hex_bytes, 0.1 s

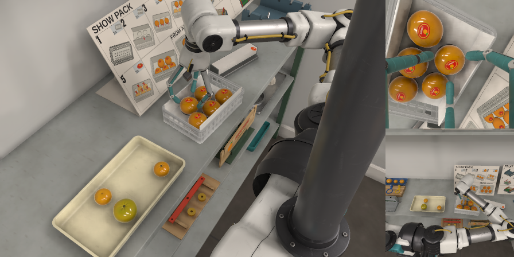R -1 721 735, -7 99 7, -72 -10 69, 60, tips 0 -36 200, 31 18 200, -31 19 200. Base. Camera 1628, 1 76 65, 100 -1 0

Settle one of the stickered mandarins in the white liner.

7FE80083A800800800A85800800800800800800800800800800800800
